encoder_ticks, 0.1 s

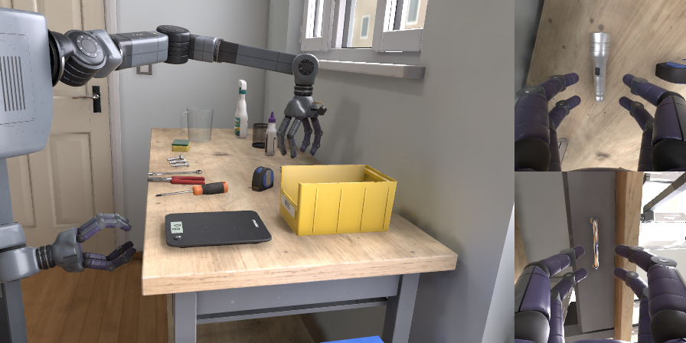R joints -3 27 -94 107 62 41 -67, 192 259 798, 54 83 13, -10 -10 99, 49, tips 22 -34 176, 22 34 176, -22 34 176, -22 -34 176. L joints 34 101 -46 68 -77 83 -137, 444 765 994, 0 0 -100, -28 -96 0, 72, tips 22 46 176, 22 -45 176, -22 -45 176, -22 45 176. Torso joints 645. Camera 1008 -432 1284, -49 83 -27, 85 53 5
2019,2352,981,3264,2752,2513,1286,49,22,-34,176,22,34,176,-22,34,176,-22,-34,176,2431,3200,1523,2818,1176,2989,490,72,22,46,176,22,-45,176,-22,-45,176,-22,45,176,645

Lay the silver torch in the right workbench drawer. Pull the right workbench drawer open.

2061,2347,946,3264,2798,2534,1267,41,22,-30,176,22,30,176,-22,30,176,-22,-30,176,2431,3199,1520,2818,1177,2986,490,65,22,42,176,22,-41,176,-22,-41,176,-22,41,176,646
